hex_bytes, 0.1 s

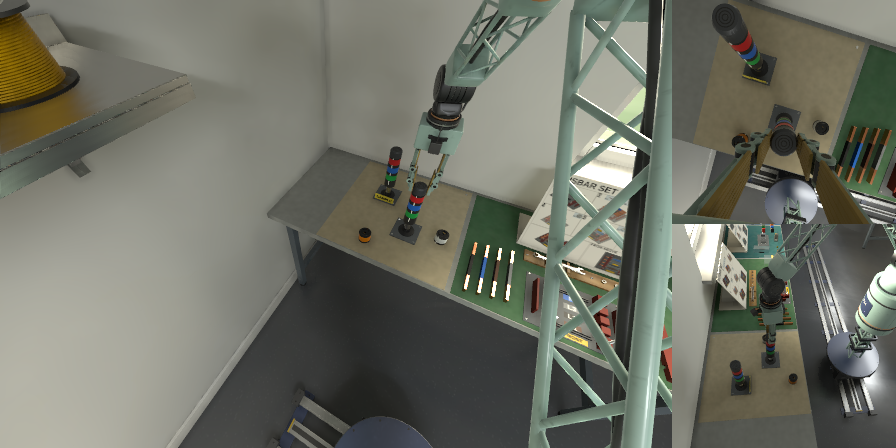R 299 615 691, 0 100 0, 94 0 -33, 48. Camera 873, 0 77 64, 100 0 0

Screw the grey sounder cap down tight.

8008008008018019F4C13
